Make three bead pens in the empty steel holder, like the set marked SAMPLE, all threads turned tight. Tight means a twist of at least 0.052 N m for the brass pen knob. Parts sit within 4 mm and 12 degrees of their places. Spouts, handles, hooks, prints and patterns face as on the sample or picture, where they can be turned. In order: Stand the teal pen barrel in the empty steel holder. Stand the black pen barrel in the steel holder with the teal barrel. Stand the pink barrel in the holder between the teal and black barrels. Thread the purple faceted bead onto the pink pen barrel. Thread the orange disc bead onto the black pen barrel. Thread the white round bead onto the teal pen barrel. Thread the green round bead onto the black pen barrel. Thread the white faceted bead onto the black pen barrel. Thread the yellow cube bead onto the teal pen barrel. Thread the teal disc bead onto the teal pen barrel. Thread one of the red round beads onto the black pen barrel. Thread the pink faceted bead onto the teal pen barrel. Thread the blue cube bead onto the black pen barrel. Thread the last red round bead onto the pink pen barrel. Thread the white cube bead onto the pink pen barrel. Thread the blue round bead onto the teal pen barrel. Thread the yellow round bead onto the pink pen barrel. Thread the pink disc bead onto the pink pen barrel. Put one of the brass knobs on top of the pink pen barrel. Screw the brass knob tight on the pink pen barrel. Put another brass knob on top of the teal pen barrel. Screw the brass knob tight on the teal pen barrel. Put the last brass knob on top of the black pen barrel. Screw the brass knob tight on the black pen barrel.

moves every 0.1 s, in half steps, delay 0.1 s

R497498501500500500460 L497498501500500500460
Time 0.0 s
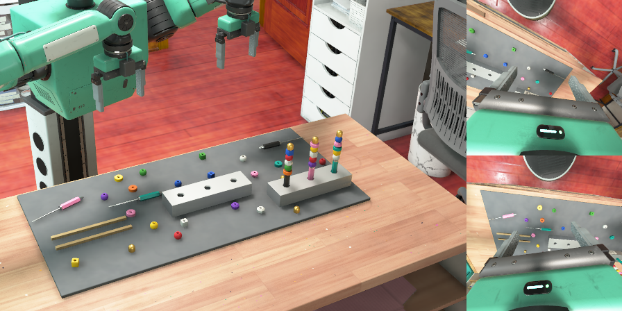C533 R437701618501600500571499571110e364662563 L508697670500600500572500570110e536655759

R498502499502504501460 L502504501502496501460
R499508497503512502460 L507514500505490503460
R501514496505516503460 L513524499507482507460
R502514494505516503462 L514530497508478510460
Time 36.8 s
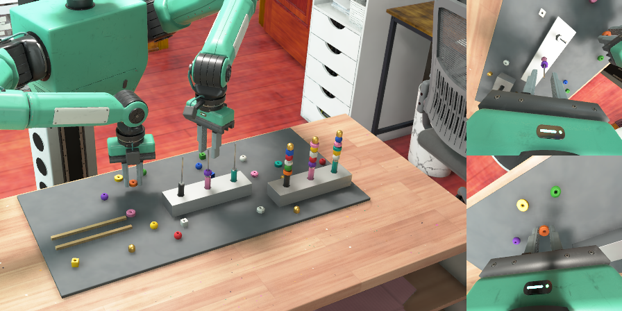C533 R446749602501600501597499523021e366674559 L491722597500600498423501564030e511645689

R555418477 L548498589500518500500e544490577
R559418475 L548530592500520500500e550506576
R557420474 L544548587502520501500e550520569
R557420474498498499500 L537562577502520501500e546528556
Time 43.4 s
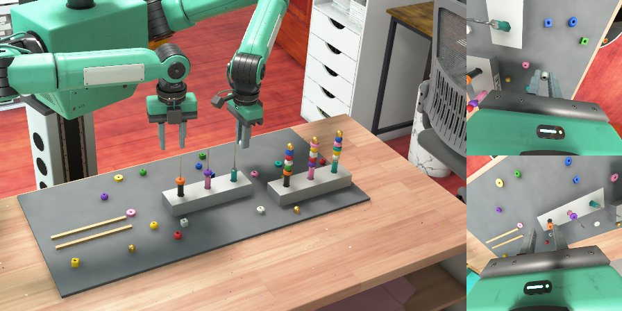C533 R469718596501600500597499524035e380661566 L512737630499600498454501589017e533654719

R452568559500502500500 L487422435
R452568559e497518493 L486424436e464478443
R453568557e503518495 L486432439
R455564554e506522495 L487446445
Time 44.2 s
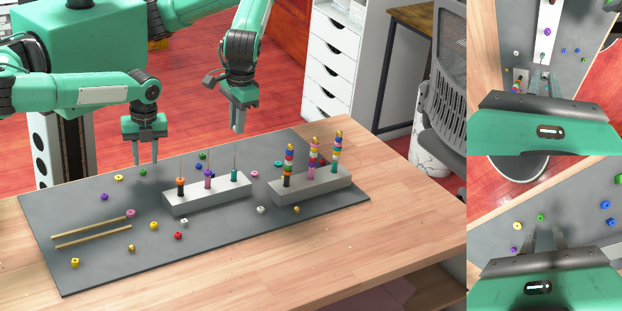C533 R451745618501600500597499523035e380668563 L507712605499600499453501588017e521648699

R492508512 L498496499
hold
L499498502
hold
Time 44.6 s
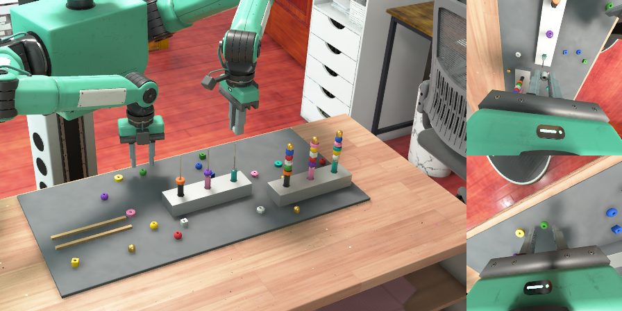C533 R449748620501600500597499523035e380669563 L507712604499600498453501588017e520648698

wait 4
R501500503 L499498504
R502500504
hold
hold
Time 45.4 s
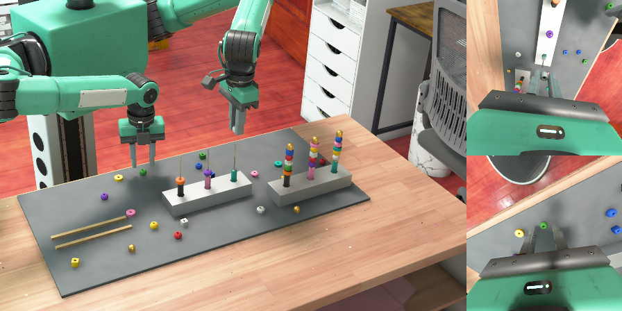C533 R450748620501600500597499523035e381670563 L507712604499600498453501588017e520648698

hold
L498510499
L499522497500498500500
R499498502 L501528496
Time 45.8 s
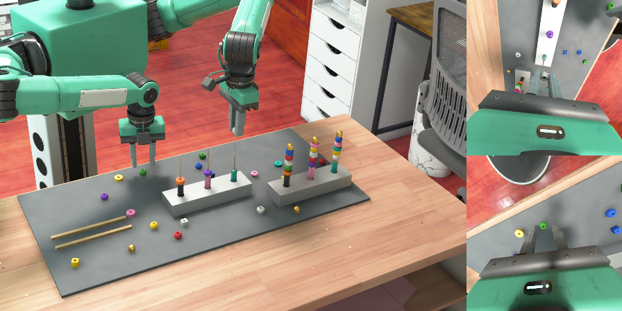C533 R450748620501600500597499523035e381669563 L507714604499600498453501588017e520648698

L501530496
L498528499
R498500503500500500497 L499526502
R498510503 L499534504
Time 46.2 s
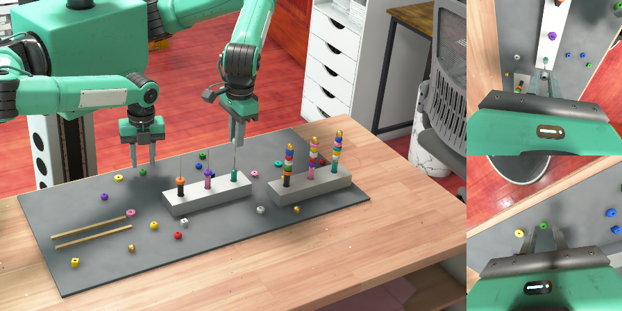C533 R450748620501600500597499523035e381669563 L507720603499600498452501588017e521651696

R498520503500500500497 L500546507
R499526502 L498558506
R499526502 L498560506e506524487
R499520502 L497552508
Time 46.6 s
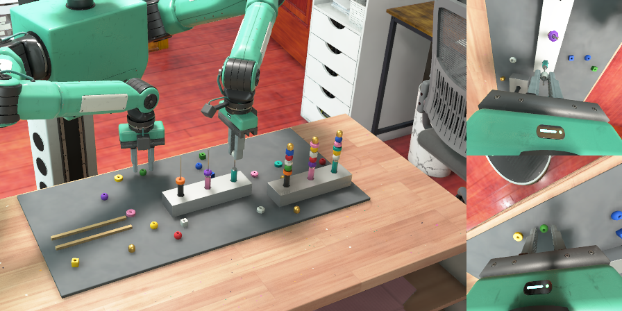C533 R450753620501600500597499523029e381672562 L507731603499600499452501588017e523656695

R498512503 L497538508
L498520506
R501500503500502500497 L499508504
R499500502500502500497 L499502502
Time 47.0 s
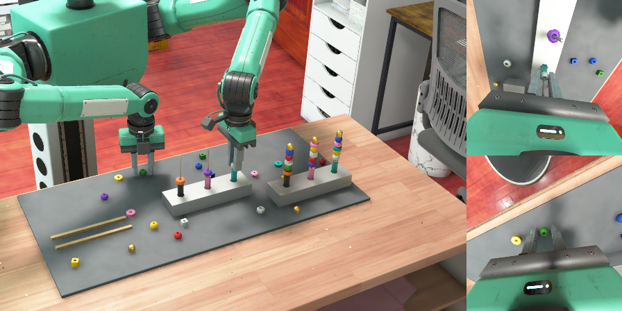C533 R450756621501600500597499523029e382674562 L507738604499600498452501588017e524659695

R499500502
hold
R499498502500500500497 L499500502501500498512
hold
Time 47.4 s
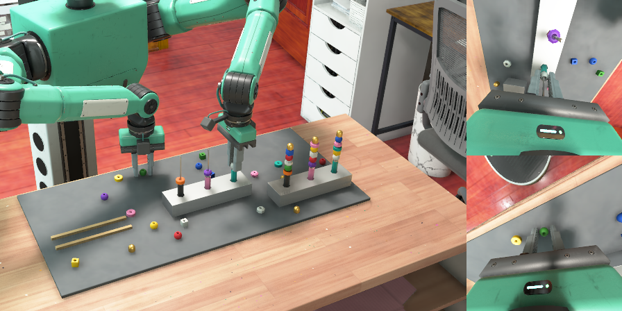C533 R450756621501600501597499522023e382674562 L507739604499600498452501588017e524659695

R499498502498500499497
hold
R501498503500498500497
hold
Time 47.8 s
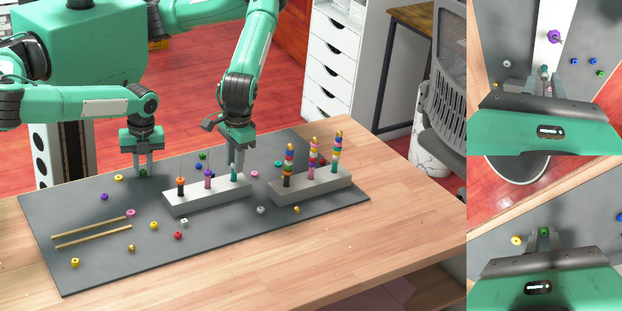C533 R450756620501600500597499523018e382674562 L507739604500600499452501588029e524659694

R499498502500500500497
hold
R499498502500500500497
hold
R499496502 L501496503
R499484502 L501484503
R502466501 L499464502
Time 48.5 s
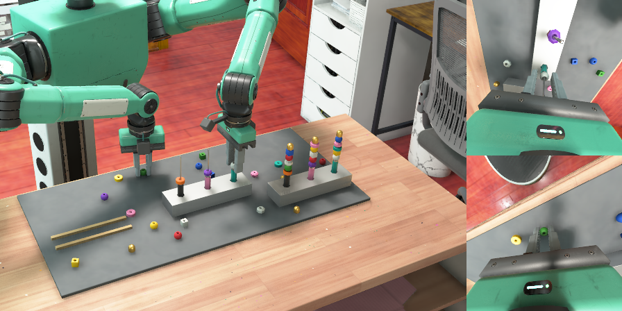C533 R450756620501600500597499523017e382674562 L507739604500600499452501588029e524659694

R512442486 L498434503
R523424470e484468506 L499408502
R535418456e487466508 L505398496
R544420448500498500500e494474508 L513408485500504500506
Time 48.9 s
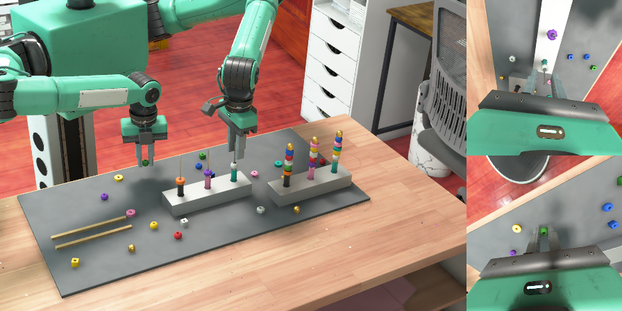C533 R452744617501600501597499523017e379668563 L507726604500600499452501588029e523654696

R547422443e500480507 L533460462500506500500
R548422441e506480509 L552518443500508500500
R548426441500498500500 L550566445500510500500
R550426442 L540588457500510500500
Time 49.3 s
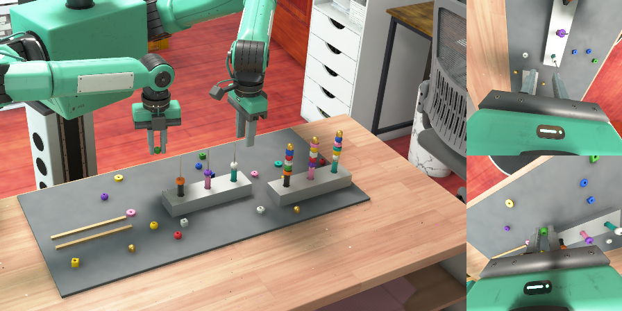C533 R462727605501600501597499524017e378663565 L514717596499600499456501590035e519654691

R545434446497498501500 L530598467498508499500
R541444451 L525598474498508499500e495566458
R533464462 L522586479498508499500e492556463
R525480471 L518570481498506499500
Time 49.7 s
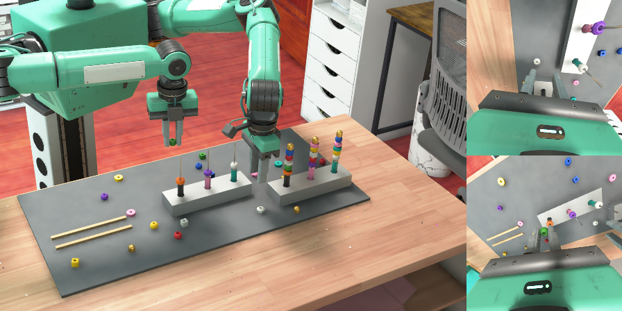C533 R472713592500600501597499526017e382660567 L521737588499600499462501592035e519668682

R513492482 L511550488500504500500
R506496492 L506532495
L504514498498502499500
L502504501
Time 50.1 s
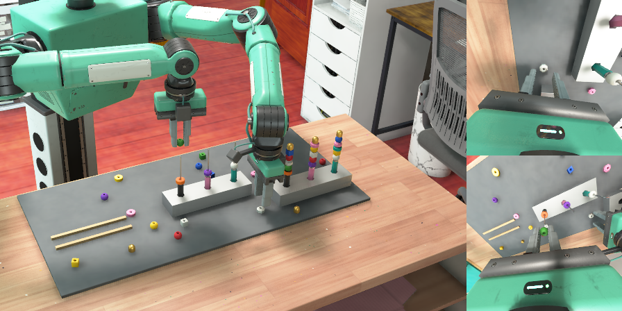C533 R476711587500600501597499526017e384660567 L524749584499600499465500594035e518676677

hold
hold
hold
R501514503 L499500502500496500497
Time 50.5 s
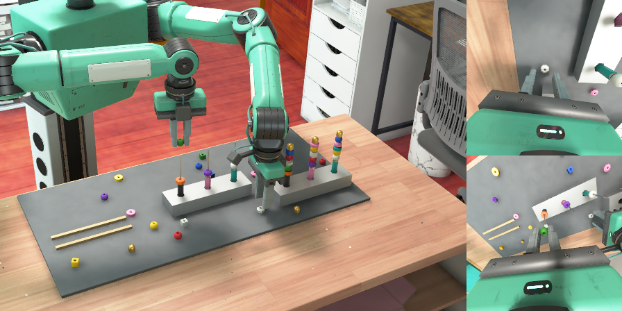C533 R476711588501600500597499526017e384660568 L525750584499600499465501594035e518676677

R501526503 L498502503500490500500
R501532503500498500500 L498504503500486500497
R499530504e505512496 L498506503500484500500
R498530503e504510498 L498506503500482500500
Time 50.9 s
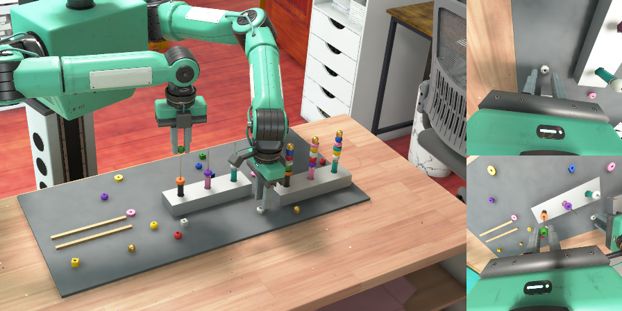C533 R476716587501600500596499526017e385662567 L525751584499600499458501591029e518676677

R499530502 L498506503500480500500
R499546502 L498506503500480500500
R499560504 L498508503500482500500
R499560504 L499514502500488500497
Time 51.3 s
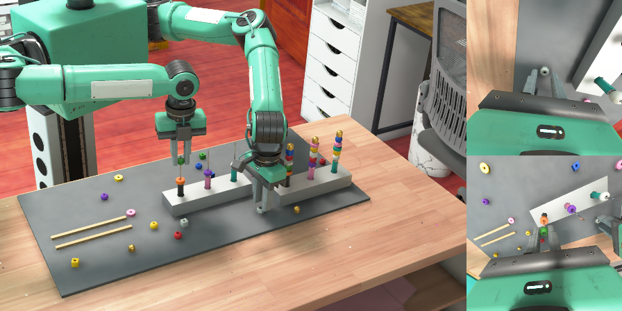C533 R476726587501600500597499526017e385665566 L524753584499600499446501584029e518677677

R499548502 L499518502500492500497
R499528502 L498516503
R499512504500500500512 L498512503
R499502504 L498506503
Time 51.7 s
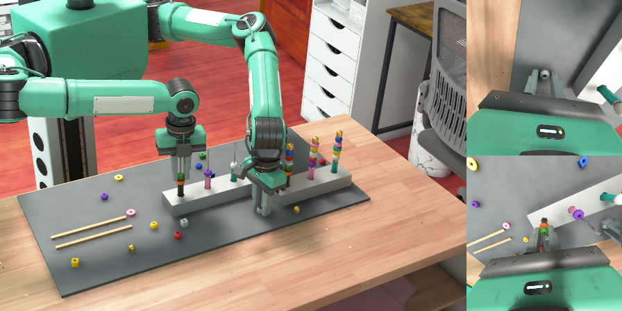C533 R476735587501600500597499526017e386670564 L524756584499600499441500581026e518679676

hold
hold
L501498503498500499497
hold
L499498504500500500497
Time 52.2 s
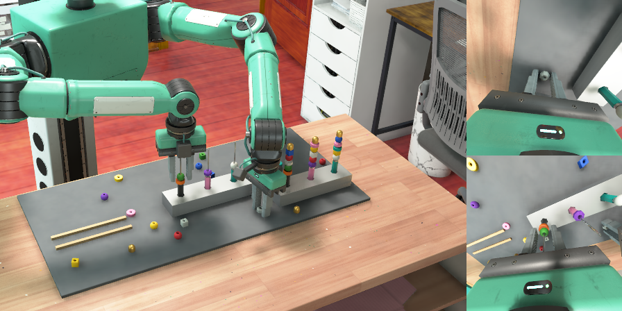C533 R476735587500600500596499526029e386670564 L524757584499600498441501581023e518679676

hold
L498498503500500500497
hold
L499498502500500500497
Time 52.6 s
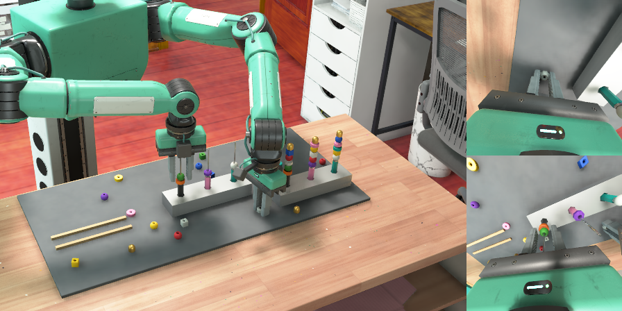C533 R476735587500600500597499526029e386670564 L524757584500600499441501581019e518679676

hold
hold
hold
R499496502
R498482503
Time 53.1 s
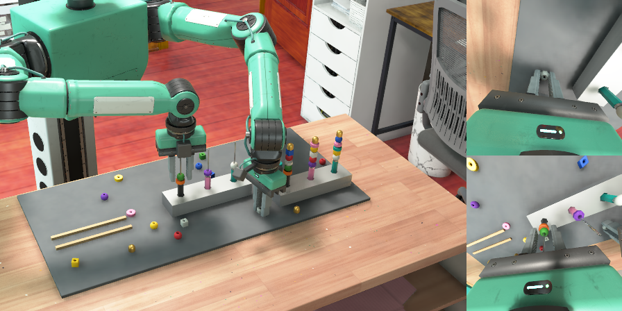C533 R476735587500600500596499526029e386670564 L524757584499600499441501581019e518679676

R499464504
R501434503e499470509
R497412501e492460512 L499496504
R485404487500502500500e482462509 L499484504
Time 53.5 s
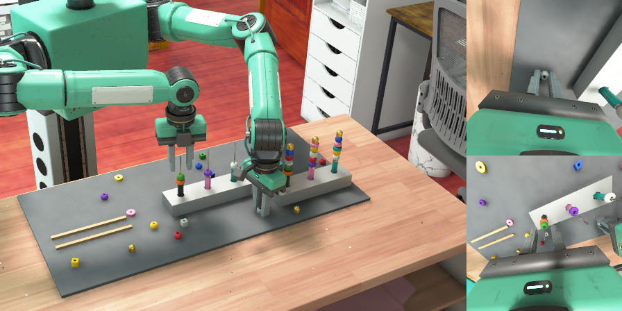C533 R476725587501600500596499526029e385667565 L524757583499600499441501581019e518679676

R469420471500502500503 L495468504
R448458449500504500500 L479446502500506500500
R432500433500506500500 L461432504500512500500
R426528427500506500500 L443426504500516500500
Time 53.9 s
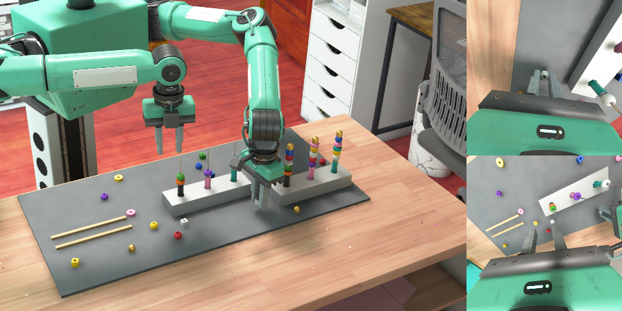C533 R468712579501600500597499524032e377661565 L521749584499600499444501583019e518676677

R428542428500506500500e430530481 L428428506500520500500
R433548432500506500500e435530484 L424430508500524500500e480454498
R437550437500506500500e439534487 L424432508500524500500
R437554437499506502500e442536489 L424432508500522500500
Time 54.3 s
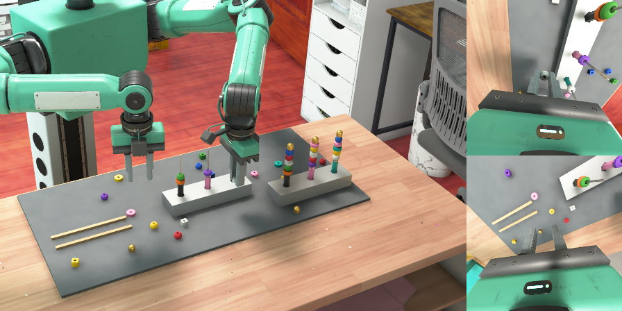C533 R453721563501600501598498520032e361667561 L506734585500600499457501590019e515665679

R435554436499506502500e444534493 L424434508500522500500
R435554436500506500500 L424432508501522503500
R435552436498506499500 L421436509501522503500
R437552437497506501500 L427448508500520500500
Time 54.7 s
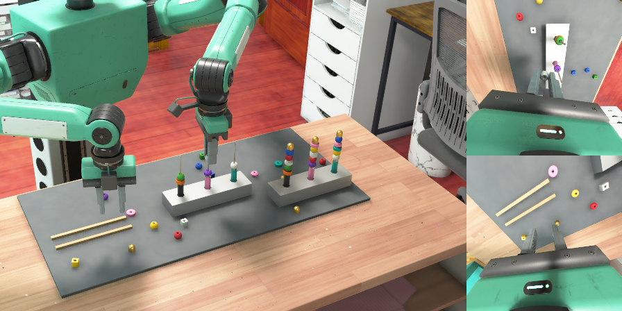C533 R439734549501600501599498515032e347675559 L490720586499600499473501596019e510656679

R438552438499506502500 L434460508500518500500
R446546445 L451476507500514500500
R454538454500504500500 L467486506500510500500
R468524468e484510501 L479494505
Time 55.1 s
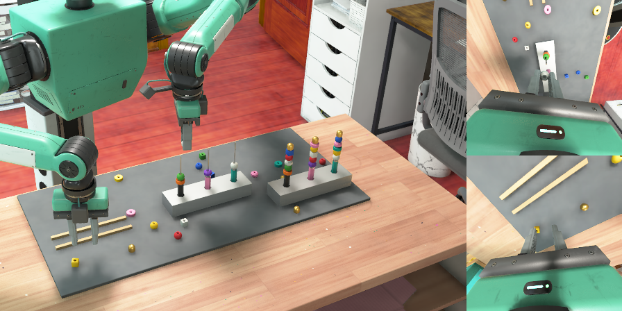C533 R426745535501600501599499512032e337682559 L477713587499600499485501599019e505651678

R479514481e494502501 L489498505
R490504493497502501500 L495498504
R496502499
hold
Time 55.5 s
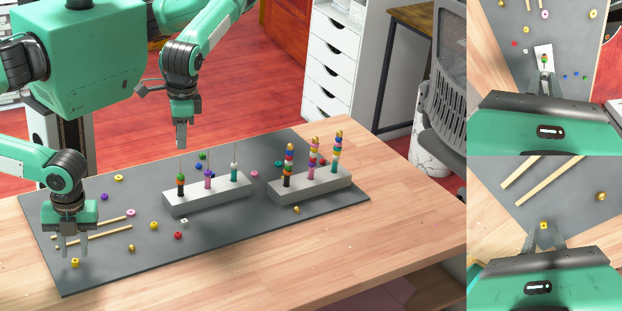C533 R423748531501600500600499510032e334683560 L475712587499600499486501599019e504651677

hold
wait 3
R502496504 L502498504
hold
L501498506
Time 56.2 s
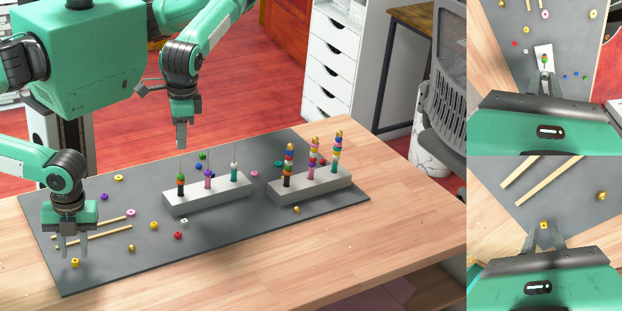C533 R423748531501600500600499510032e334683560 L475712587499600499486501599019e504651677

hold
hold
L501510503500502500500
L501524503
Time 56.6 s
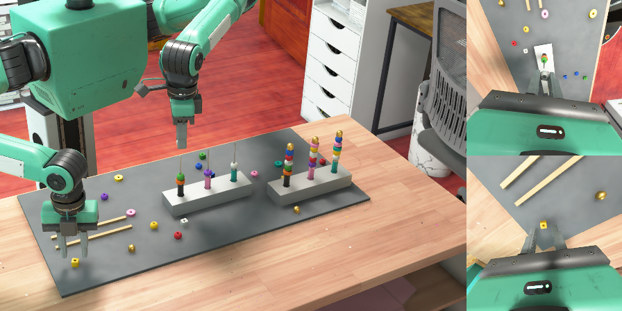C533 R423748531501600500600499510032e334683560 L475712587499600499486501599019e505651678

L499530504
R499498504500500500497 L499528504
R498508506500504500500 L499526504e502512494
R498518506500506500497 L499526504e500510493
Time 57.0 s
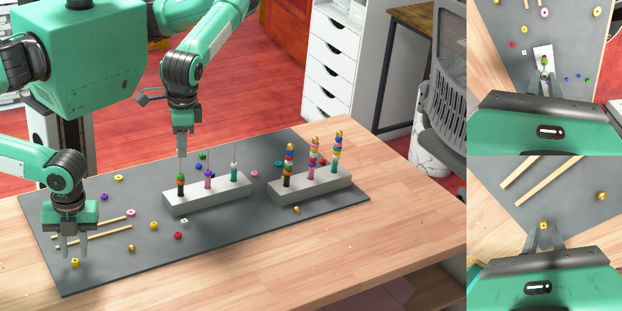C533 R423748531501600500600499509029e334683560 L475719587499600499487500599019e506653677

R498524503500506500500 L501536503e504520491
R499524504 L501550503e505526489
R501520503 L501548503
R501512503 L499536504
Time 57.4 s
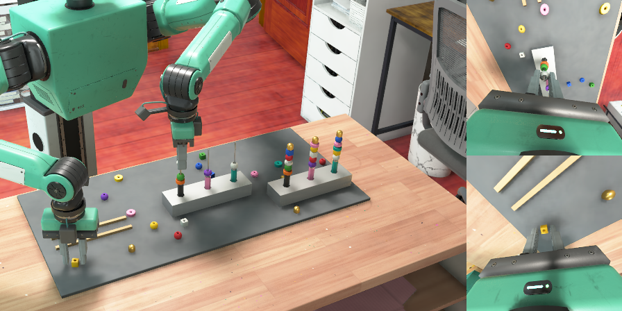C533 R422754531501600500600499506026e334685560 L475728587499600499487500599019e507656676

R499504504 L499522504
R499498504500500500497 L502508504
L501500503
hold
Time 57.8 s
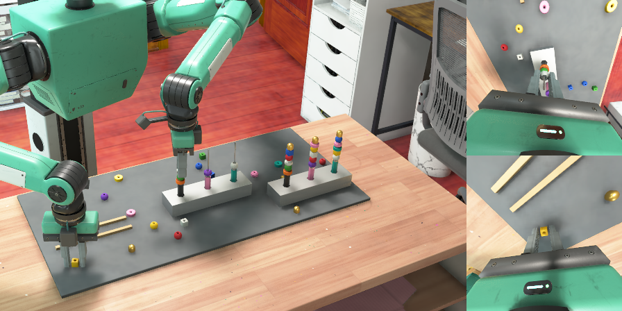C533 R422755531501600500600499506023e334685559 L475732587499600499487501599019e507659675

R501498503500500500497 L501498503499500502511
hold
R501498503500500500497
hold
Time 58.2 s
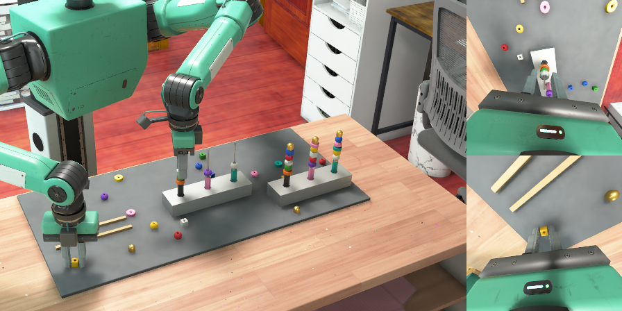C533 R422755531501600500600499506017e334686559 L475732587498600499487501599030e508659675

R499496504500500500497
hold
R501498503498500499497
R501498503
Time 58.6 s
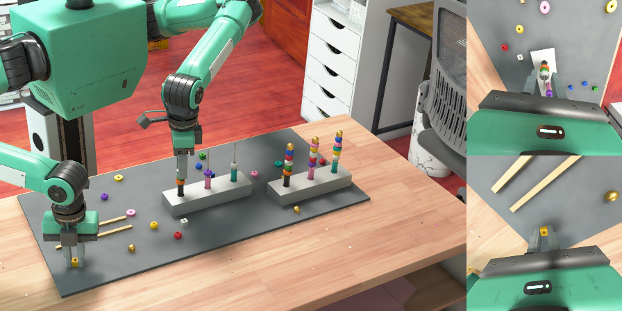C533 R422755531501600500600499506015e334686559 L475732587498600499487501599030e508659675

hold
hold
R499494502 L499496504
R501482503 L499486504
R503468507 L499468504
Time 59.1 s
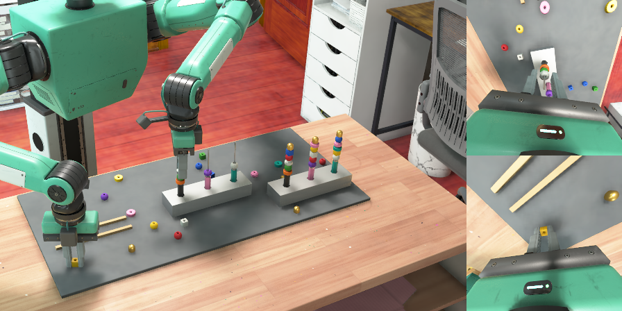C533 R422755531501600500600499506014e334686559 L475732587499600499487501599030e508659675

R521452522500498500500 L504442505
R541444538500494500500 L512422508500502500509
R560446554500490500500 L540430520500508500500
R570456563500488500500e562472494 L568450532500516500500e527486535
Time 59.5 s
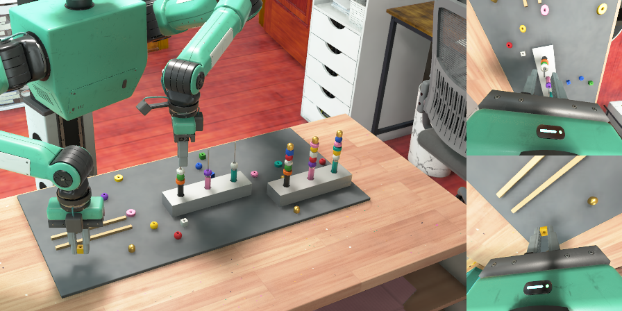C533 R427746535502600500600498508014e336683559 L476722587499600499487501599036e507655677

R577462568501488503500 L587470539500520500500e536496542
R575460567500488500500 L594482541500520500500e541506543
R574460566500488500500 L594488541500520500500
R571460566500488500500 L590492543500520500500
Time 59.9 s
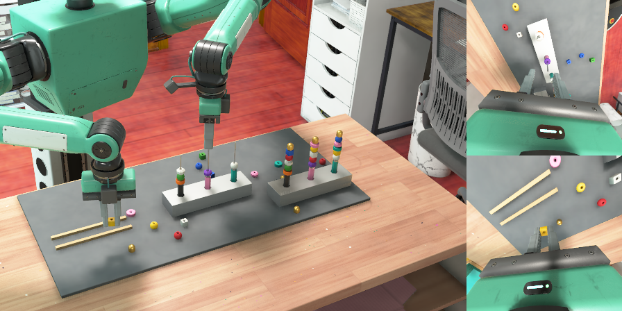C533 R443738549501600500599499517014e350676559 L493714594498600499501501600039e515653687

R573460567500488500500 L583504548501522498500
R574460566500488500500e578474510 L580518553499522497500
R575460567501488498500e580474514 L571534559500522500500
R575460567501490498500e581478517 L563548563500522500500
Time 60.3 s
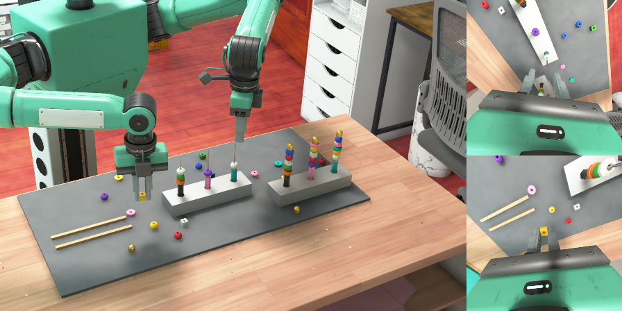C533 R458729562500600500597499526014e365671560 L512715603499600499517501599039e525656698

R573462567500490500500e583480521 L552560563500522500500
R574460566500488500500e587480526 L545566561500522500500
R574462566500488500500e586482530 L543566561500520500500
R574462566498488499500e584484534 L543566561500520500500
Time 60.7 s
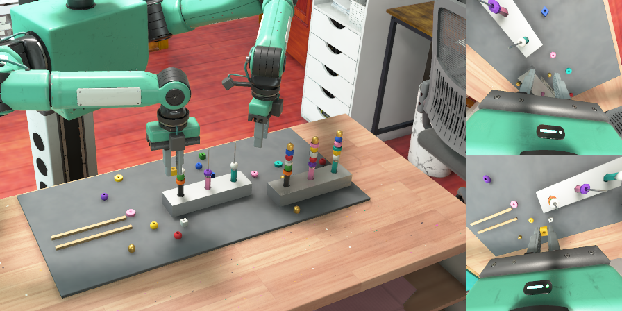C533 R475721576500600501594499534014e382666564 L524727616499600499533501594039e534662710

R573464567498488499500e583486538 L541566560500520500500
R574466566501488498500e582488543 L539564559501520498500
R574470566501488498500 L533554550501516498500
R572478565500488500500 L525540537500512500500
